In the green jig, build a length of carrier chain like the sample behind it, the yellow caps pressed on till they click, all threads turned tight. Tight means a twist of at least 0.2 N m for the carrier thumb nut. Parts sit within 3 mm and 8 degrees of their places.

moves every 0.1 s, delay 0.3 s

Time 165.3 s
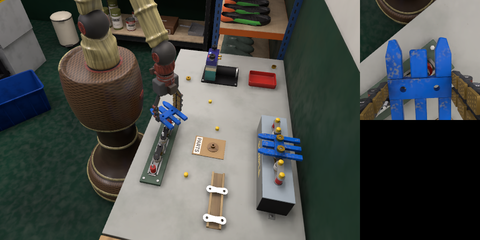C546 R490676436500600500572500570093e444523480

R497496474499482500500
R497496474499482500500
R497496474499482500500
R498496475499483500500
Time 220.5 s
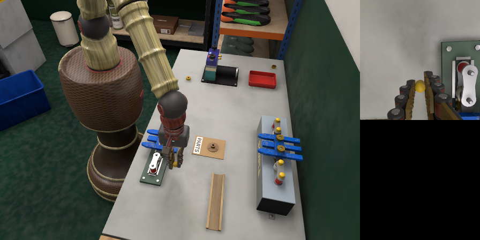C546 R497682380501600500402501521014e454544446

R479494505
R490497503
hold
hold
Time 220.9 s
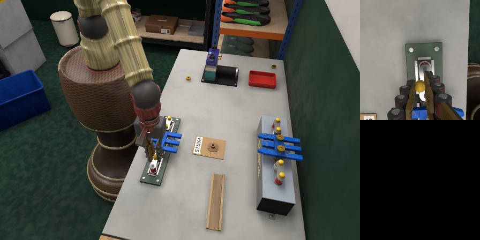C546 R480677383501600500402501522014e443536450

hold
R498501497
R497505493
R498508493
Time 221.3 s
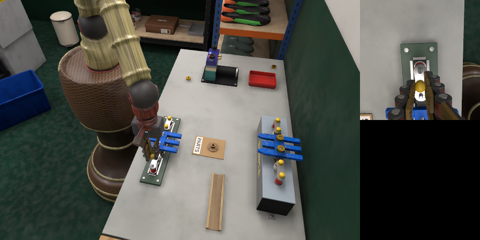C546 R479677383500600500402500521014e442535451

R499510496
R499509499499500500500
R499508501
R499507502
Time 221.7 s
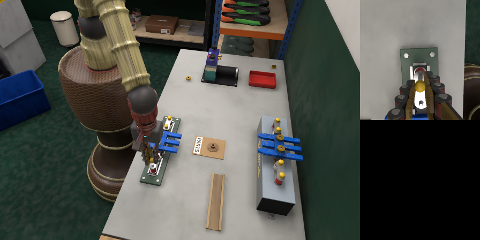C546 R478680381500600501402500521014e443537448

R499506501
R499503501
hold
hold
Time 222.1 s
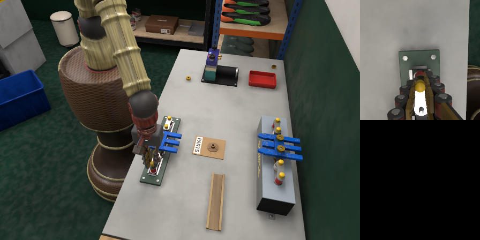C546 R478684380500600500402500521014e444540447

hold
hold
R500498501500500500512
hold
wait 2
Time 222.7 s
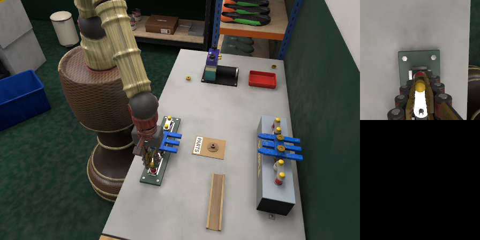C546 R478685380500600500402500521014e444540446

hold
hold
hold
hold
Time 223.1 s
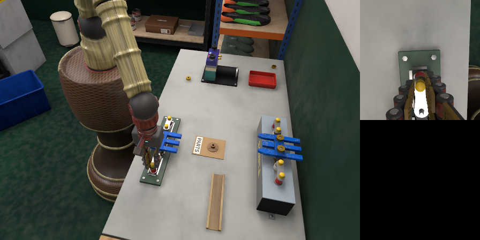C546 R479685380500600500402500521020e444540446

R499495501
R499489501
R497486502
R495488502
R495492502
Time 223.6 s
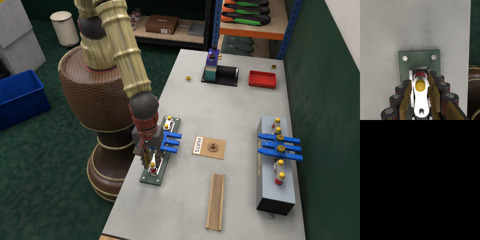C546 R478684380500600500402500521026e444540446

R497496501
hold
R499499502500500500474
hold
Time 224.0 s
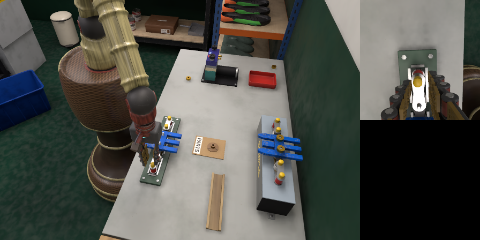C546 R477680381500600500402500521026e442538448

hold
hold
hold
hold
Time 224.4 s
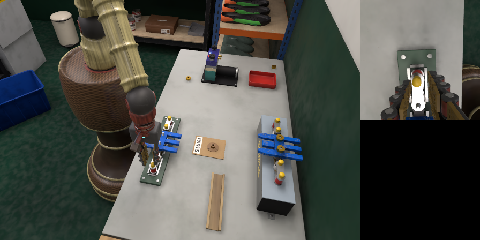C546 R477680381500600500402500521026e442537448

hold
hold
R499499501
R499503501
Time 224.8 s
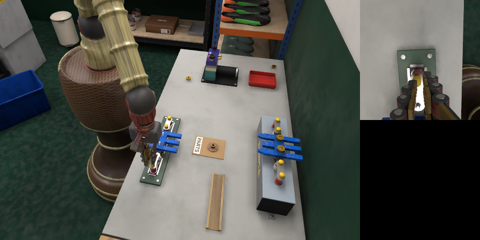C546 R477680381500600500402500521005e442537448

R499507501
R500509501
R500509501
R499510501
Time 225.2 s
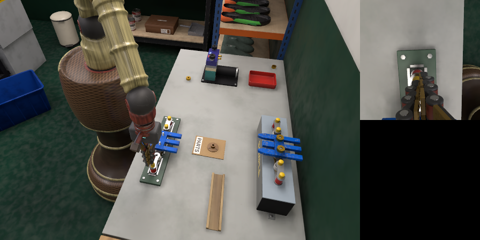C546 R477681381500600500402500521000e442538448

R499512501
R499513501
hold
hold
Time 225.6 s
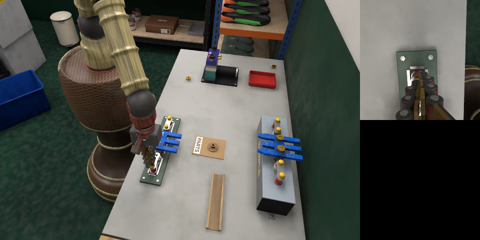C546 R477683380501600500402501521000e443539446

R499504502
R499494503500500501536
R501481508500501501500
R504469516
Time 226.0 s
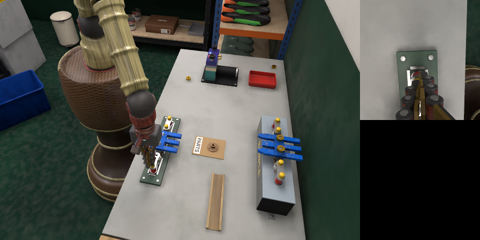C546 R477683380501600500402501521000e443540446

R508471532500502499500
R513481545500503499500
R516488551500504500500
R518489551500504500500
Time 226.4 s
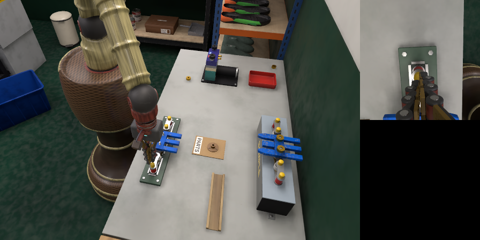C546 R478677383500600500402500522000e442535451

R518490552501504500500
R517489552501504500500
R517489552501504500500
R517489552501503500500
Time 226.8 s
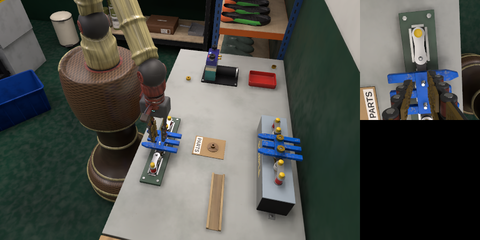C546 R485671403500600499404501527028e442527465

R518489552501503500500
R518489552501504499500
R517489552502504499500
R517489553502504500500
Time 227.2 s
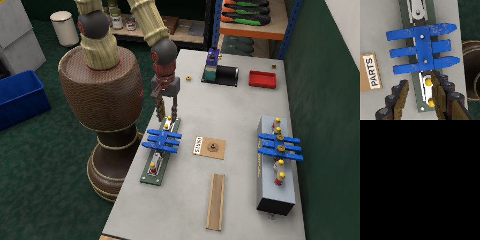C546 R492667425500600499405500533036e442522478

R518489552501504500500
R518489552501504500500
R518489552501503499500
R518489552502503499500
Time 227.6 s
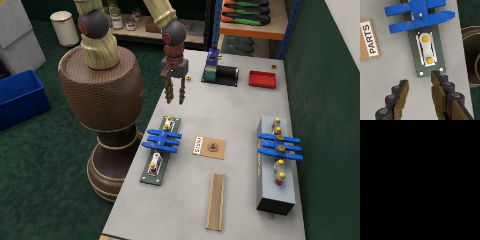C546 R500663447500600499408500538036e440518490

R518488552502504499500
R518489552502504500500
R518489552501504500500
R518489551501504500500
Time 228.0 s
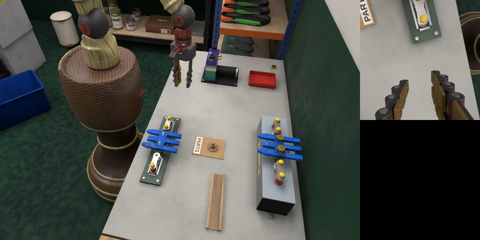C546 R508658469500600499410501543036e439516499

R517489551502504500500
R518489551502504499500
R518489551501503499500
R517489551501503500500
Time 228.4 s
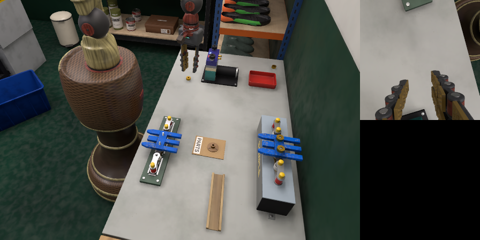C546 R515654491500600498413500549036e439514506

R518491552502504500500
R519493552502504500500
R519495552502504500500
R518497551501504500500
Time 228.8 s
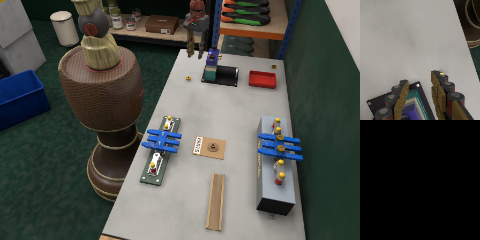C546 R523650513500600498415501553036e441514512

R518498551501504499500
R518498552501504499500
R518498552502504500500
R518501551502503500500
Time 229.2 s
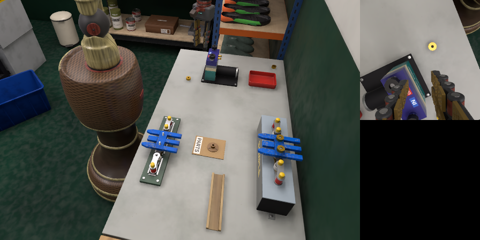C546 R531649536499600499419500558036e448516519

R518509549501503499500
R516519546501503499500
R513532538501503500500
R510542529501502500500
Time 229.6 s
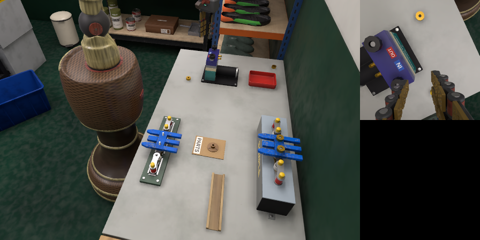C546 R538649558500600499422500563036e457521528

R507548521501502499500
R506549517
R505548514501501499500
R504543511
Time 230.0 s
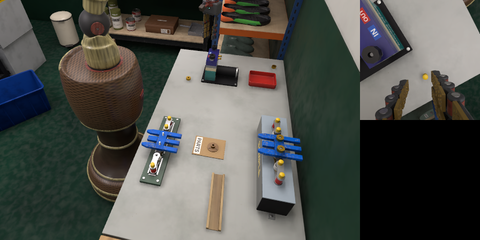C546 R544662575499600499425500566036e468530538

R503531507501501499500
R501519503
R500508500
hold
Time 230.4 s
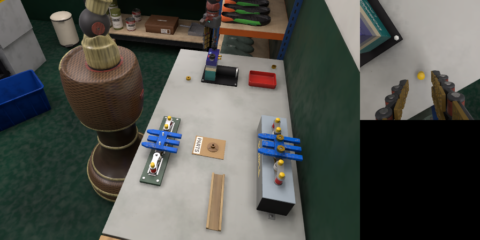C546 R547682581500600499426500567036e477541546

hold
hold
hold
hold
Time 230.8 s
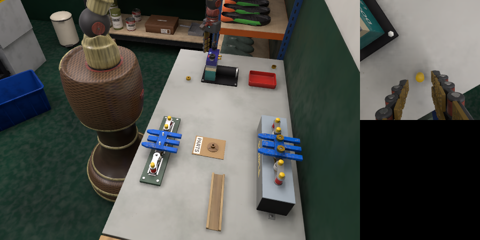C546 R547688582500600500426500568036e479545547

R499498498
hold
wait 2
R498504500
R498510500
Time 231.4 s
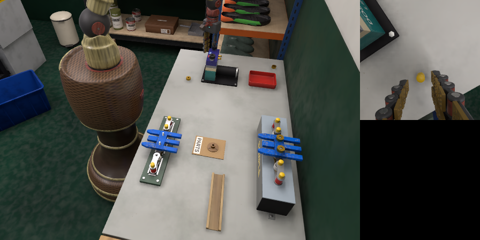C546 R547688582500600500426500568036e480545547

R498516499
R500517499
R499514499
R498508499
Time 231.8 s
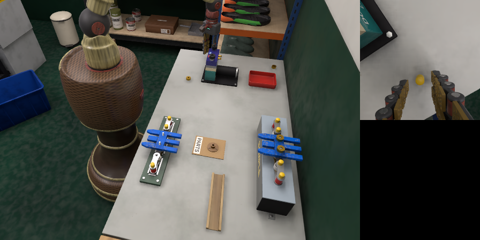C546 R547691582500600500426500568036e480546547

R499502500
hold
hold
R499498499500500500464
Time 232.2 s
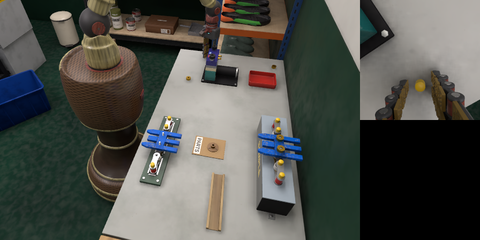C546 R547697582500600500426500568036e483550549

hold
hold
hold
hold
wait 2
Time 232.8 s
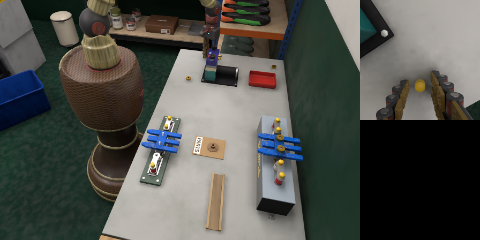C546 R547697582500600500426500568032e483550549

hold
hold
hold
hold
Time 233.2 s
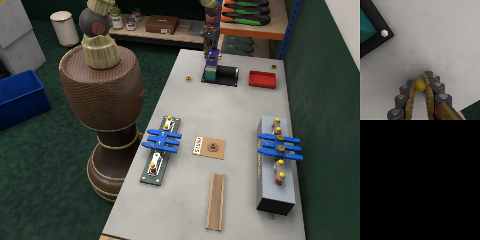C546 R547697582500600500426500568014e483550549

hold
R499490499
R498479499
R496463496
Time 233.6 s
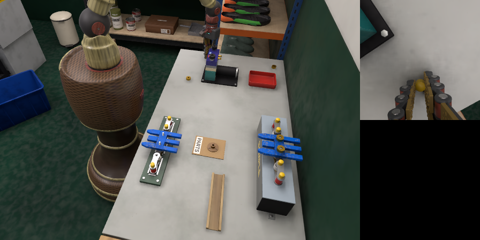C546 R547697582500600500426500568013e483550549

R491452491500499500500
R488447486500498500500
R484448481500498501500
R482451477500498501500
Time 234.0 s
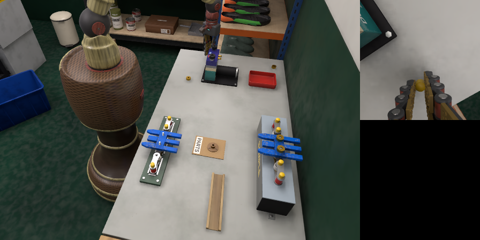C546 R546689582500600500426501568013e480545547

R481453475500498501500
R479458472499498501500
R478465469499497501500
R475479463499497501500
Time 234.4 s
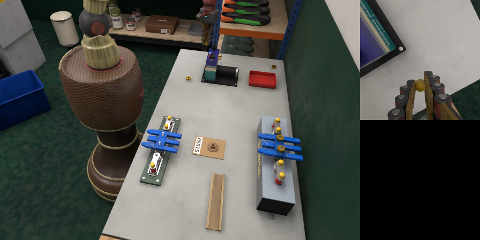C546 R541668574501600501424500565013e467530538

R474492456499496501500
R473501452499496501500
R474504450500496500500
R475506450499496500500
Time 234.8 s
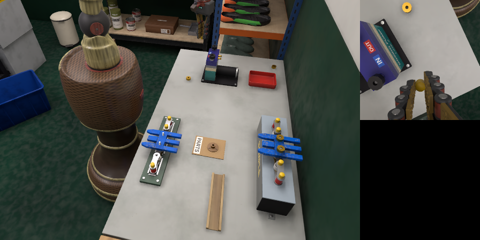C546 R532654561501600500422500562013e454520529

R476506449499496500500
R477506449499496500500
R478506448499496500500
R479506448499496501500
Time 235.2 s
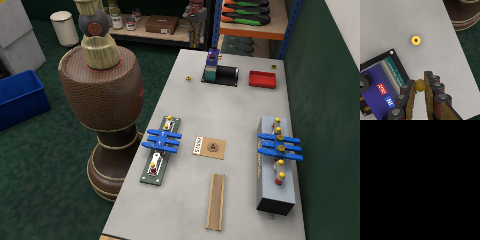C546 R521656541501600501418500557013e445516520

R479506447498496501500
R480506447498496500500
R481506447499495500500
R482506446499495500500
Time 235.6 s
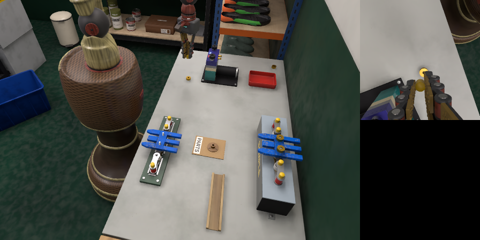C546 R512659519500600501415500552013e438515513

R483506446498496500500
R483506446498496500500
R484506446498496500500
R484506445498496501500
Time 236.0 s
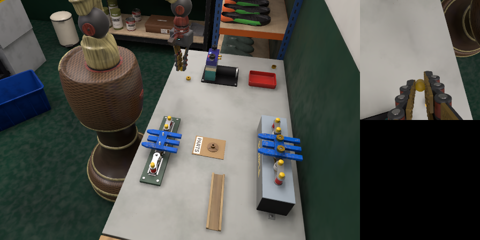C546 R504662497500600502411500546013e435514507

R485506445499496501500
R486506445499496500500
R486506445498496500500
R486506445498496500500
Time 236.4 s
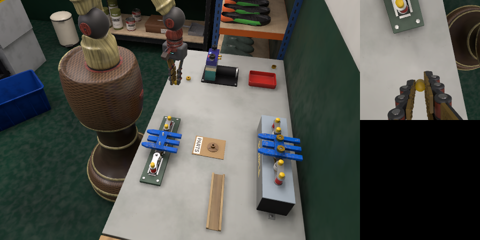C546 R498665474500600501409500541013e435515500

R487506446498496501500
R488506446499496501500
R488507445499496500500
R488507445498496500500
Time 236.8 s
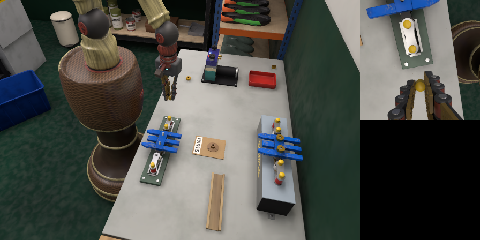C546 R492668451501600501407500536013e438518490

R489507445498496500500
R490507446498496500500
R490507447499496500500
R490506450499496501500
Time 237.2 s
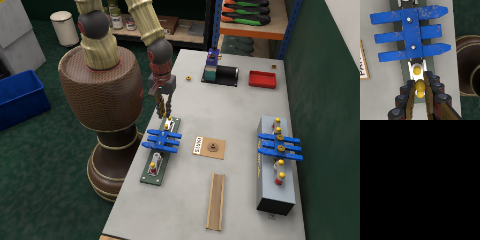C546 R487671428500600501405500530013e441522477

R491505456499496501500
R493503468498497500500
R496502481
R498500492
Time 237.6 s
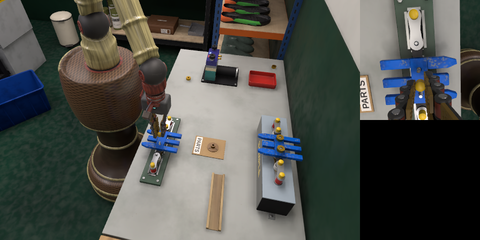C546 R484675406500600501403500524013e443528463

hold
hold
hold
hold
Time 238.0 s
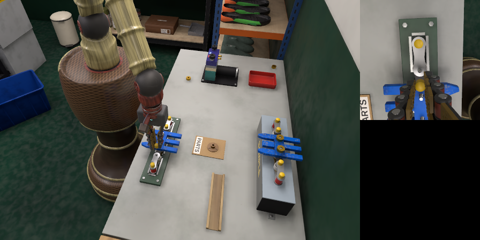C546 R482676396500600500402500522013e443531458

hold
R499498502
hold
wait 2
R498501497
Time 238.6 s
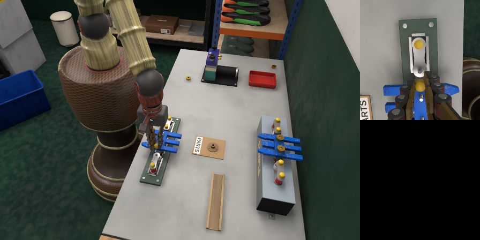C546 R482676396500600500402500522013e443531458

R497505492
R497508492
R498510495
R499509499
